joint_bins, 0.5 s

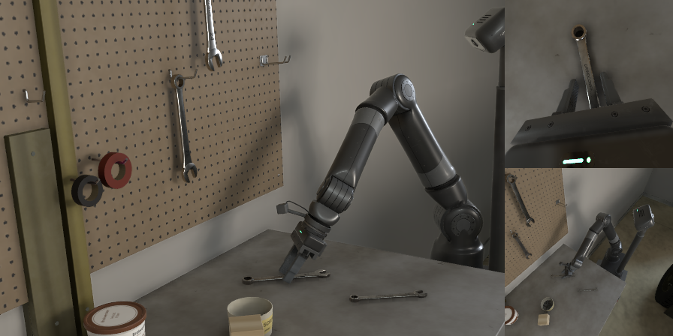R joints -22 24 51 110 117 -41 79, 381 515 16, 47 30 -83, 53 -85 -1, 43. Camera -158 1784 619, 42 -87 -24, -90 -43 -5

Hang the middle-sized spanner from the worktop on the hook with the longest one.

128 128 128 128 128 128 128 0
